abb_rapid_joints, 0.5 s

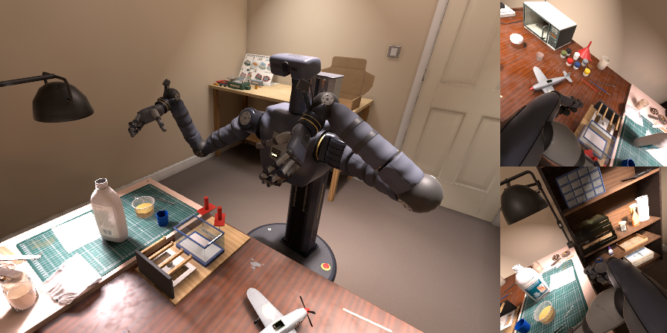R joints 27 47 32 116 74 -92 61, 490 -383 213, 40 76 -51, 89 -46 2, 96, tips 15 -12 123, 21 106 124, 4 106 125, -13 107 122, -28 104 102. L joints 101 61 -52 134 79 -99 146, 450 187 284, 53 -66 -53, -61 -74 30, 96, tips 15 12 123, 21 -106 124, 4 -106 125, -13 -107 122, -28 -104 102. Torso joints 459. Base. Camera 916 604 593, -63 -62 -47, -71 70 4
T_ROB_R: MoveAbsJ [26.7,47.1,31.8,116.2,74.0,-91.7,61.2], vmax, fine, tool0;
T_ROB_R: g_MoveTo 96.0;
T_ROB_R: Set_thumb [14.9,-12.0,123.1];
T_ROB_R: Set_index [21.1,105.6,124.2];
T_ROB_R: Set_middle [3.9,106.3,125.3];
T_ROB_R: Set_ring [-12.6,106.7,121.6];
T_ROB_R: Set_little [-28.2,104.4,102.2];
T_ROB_L: MoveAbsJ [101.5,61.1,-51.7,133.8,79.1,-99.2,145.6], vmax, fine, tool0;
T_ROB_L: g_MoveTo 96.0;
T_ROB_L: Set_thumb [15.0,12.0,123.1];
T_ROB_L: Set_index [21.1,-105.7,124.2];
T_ROB_L: Set_middle [4.0,-106.2,125.3];
T_ROB_L: Set_ring [-12.6,-106.9,121.6];
T_ROB_L: Set_little [-28.2,-104.4,102.2];
Set_torso [459.4];
Set_base [0.0,0.0,0.0];

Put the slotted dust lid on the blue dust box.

T_ROB_R: MoveAbsJ [26.6,47.1,32.1,116.3,74.1,-91.8,61.1], vmax, fine, tool0;
T_ROB_L: MoveAbsJ [101.5,60.8,-51.8,133.8,79.0,-99.3,145.9], vmax, fine, tool0;
Set_base [1.5,0.1,7.1];
